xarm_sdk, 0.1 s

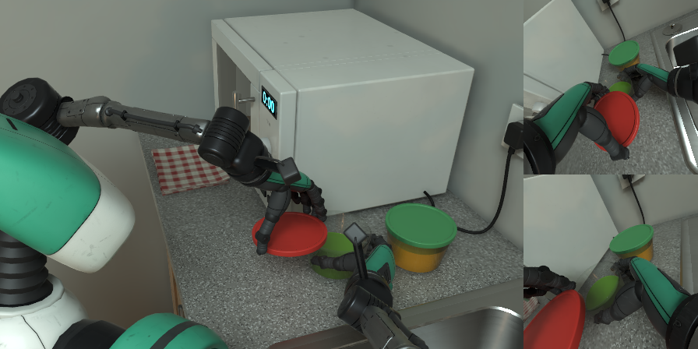R 515 -274 42, 52 74 -42, 82 -57 0, 93, tips 15 -8 123, 21 102 124, 4 99 125, -13 98 122, -28 98 106. L 446 -206 108, -3 -10 -99, -94 35 -1, 96, tips 15 21 118, 21 -110 122, 4 -112 123, -13 -109 120, -28 -103 103. Camera -150 -443 603, 77 38 -52, 45 -89 1
right.set_servo_cartesian([514.9, -274.0, 42.3, -179.8, -65.0, 55.0])
right.set_gripper_position(826)
right.move_thumb(14.9, -7.9, 123.3)
right.move_index(21.2, 102.3, 124.2)
right.move_middle(3.8, 98.6, 125.4)
right.move_ring(-12.5, 98.0, 121.8)
right.move_little(-27.8, 98.3, 105.6)
left.set_servo_cartesian([446.2, -205.6, 108.0, -179.6, -6.3, -110.3])
left.set_gripper_position(850)
left.move_thumb(14.8, 20.8, 117.7)
left.move_index(21.3, -110.3, 121.9)
left.move_middle(4.0, -111.8, 123.1)
left.move_ring(-12.6, -109.2, 120.2)
left.move_little(-27.8, -102.8, 103.2)

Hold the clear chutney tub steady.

right.set_servo_cartesian([515.3, -274.7, 42.5, -180.0, -65.1, 55.1])
right.set_gripper_position(705)
right.move_thumb(14.9, -3.5, 125.1)
right.move_index(21.1, 99.1, 125.7)
right.move_middle(3.8, 93.6, 125.4)
right.move_ring(-12.5, 91.6, 121.8)
right.move_little(-27.2, 94.0, 107.7)
left.set_servo_cartesian([482.7, -236.8, 115.4, -179.0, -8.5, -110.7])
left.move_thumb(14.1, 17.7, 118.7)
left.move_index(21.1, -106.2, 123.4)
left.move_middle(4.2, -109.0, 123.1)
left.move_ring(-12.6, -108.1, 120.6)
left.move_little(-28.0, -103.2, 102.8)
